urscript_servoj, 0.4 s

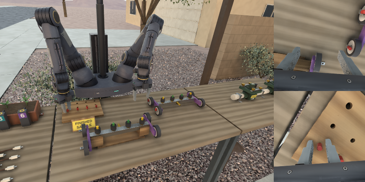R joints 0 25 -26 139 -40 12 -24, 272 -291 41, 0 0 -100, -64 77 0, 26. L joints -1 30 14 106 -33 55 42, 436 149 155, 0 0 -100, -11 99 0, 82. Torso joints 592. Base. Camera 1186 -211 641, -81 35 -47, 37 93 6
servoj([0.0045, 0.4443, -0.4462, 2.4266, -0.6967, 0.2150, -0.4146]) # right
rq_move(195) # right
servoj([-0.0249, 0.5204, 0.2469, 1.8580, -0.5806, 0.9522, 0.7367]) # left
rq_move(65) # left
set_torso([0.592])
set_base([0.000, 0.000, 0.0000])

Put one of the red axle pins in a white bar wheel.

servoj([0.0052, 0.4421, -0.4448, 2.4269, -0.6958, 0.2182, -0.4159]) # right
rq_move(211) # right
set_base([0.000, 0.000, -0.0001])
